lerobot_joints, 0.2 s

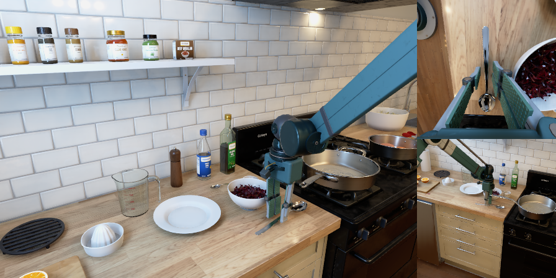R joints -26 53 132 0 90 69, 909 434 39, 0 0 -100, 68 73 0, 33. Torso joints 312. Camera 62 500 573, 93 20 -31, 20 -98 -1
{"j1.pos": -26.2, "j2.pos": 53.0, "j3.pos": 131.9, "j4.pos": 0.3, "j5.pos": 90.0, "j6.pos": 69.0, "grip.pos": 20, "t1.pos": 312.4}

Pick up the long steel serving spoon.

{"j1.pos": -26.2, "j2.pos": 53.4, "j3.pos": 132.3, "j4.pos": 0.3, "j5.pos": 90.0, "j6.pos": 68.9, "grip.pos": 20, "t1.pos": 312.4}
